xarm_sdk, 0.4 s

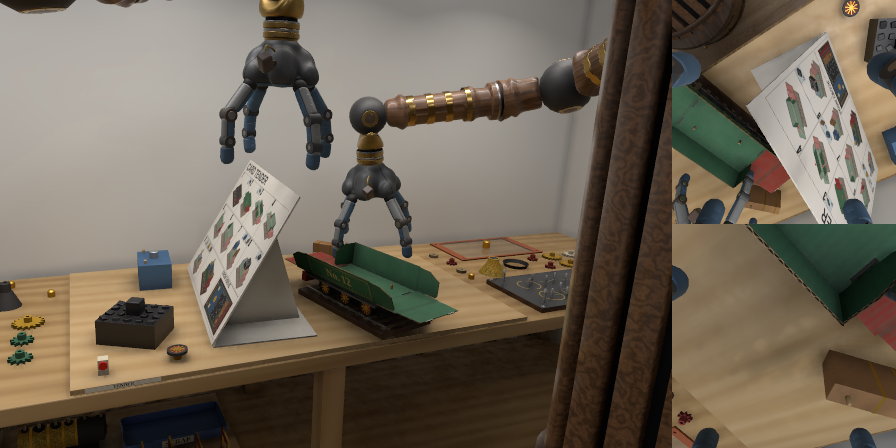R 689 7 117, 4 -14 -99, 97 26 0, 195, tips 0 -107 179, 107 0 179, 0 107 179, -107 0 179. L 492 305 348, 0 0 -100, -26 97 0, 174, tips 0 97 179, 97 0 179, 0 -97 179, -97 0 179. Base. Camera -449 611 479, 88 -39 -25, -39 -92 5
right.set_servo_cartesian([688.5, 7.3, 117.0, 179.8, 8.3, 105.0])
right.set_gripper_position(848)
right.move_thumb(0.0, -107.2, 178.9)
right.move_index(106.9, 0.0, 179.1)
right.move_middle(0.2, 107.2, 179.2)
right.move_ring(-106.6, -0.1, 179.0)
left.set_servo_cartesian([492.1, 305.4, 348.3, -179.8, 0.2, -164.9])
left.set_gripper_position(756)
left.move_thumb(0.0, 96.7, 179.0)
left.move_index(96.9, -0.2, 179.2)
left.move_middle(-0.2, -96.8, 179.2)
left.move_ring(-96.8, -0.3, 179.3)
base.move(0.0, 0.0, 0.0)

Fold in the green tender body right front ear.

right.set_servo_cartesian([654.8, -15.6, 114.9, 180.0, 8.2, 105.2])
right.move_thumb(0.0, -107.8, 178.5)
right.move_index(107.7, -0.5, 179.1)
right.move_middle(0.2, 107.3, 179.2)
right.move_ring(-107.0, -0.1, 178.8)
left.set_servo_cartesian([492.3, 305.2, 348.3, -179.9, 0.2, -164.9])
left.set_gripper_position(761)
left.move_thumb(0.0, 97.2, 179.2)
left.move_index(97.3, -0.2, 179.2)
left.move_middle(-0.2, -97.2, 179.2)
left.move_ring(-97.5, -0.3, 179.2)
